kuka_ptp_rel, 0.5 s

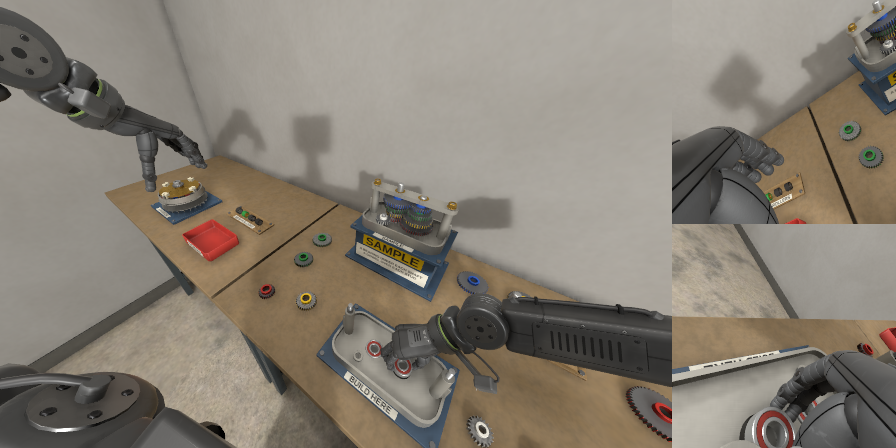R joints 96 35 -121 117 109 -32 -42, 359 -21 50, 0 0 -100, -28 96 0, 33, tips 13 15 104, 20 60 106, 5 61 105, -8 35 48, -18 35 43. L joints 41 123 -18 112 118 -67 10, 364 438 395, 0 0 -100, -100 0 0, 81, tips 13 10 103, 18 -89 104, 3 -90 105, -11 -90 102, -24 -88 86. Torso joints 768. Base. Camera 132 35 571, 73 30 -62, 39 -92 0

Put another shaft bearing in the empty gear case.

R: PTP_REL {A1 -0.83, A2 -0.09, A3 -0.15, A4 -0.48, A5 -0.50, A6 0.28, A7 -0.29}
R: GRIP(18.7)
L: PTP_REL {A1 -0.11, A2 -0.02, A3 0.08, A4 -0.03, A5 -0.02, A6 0.01, A7 0.02}
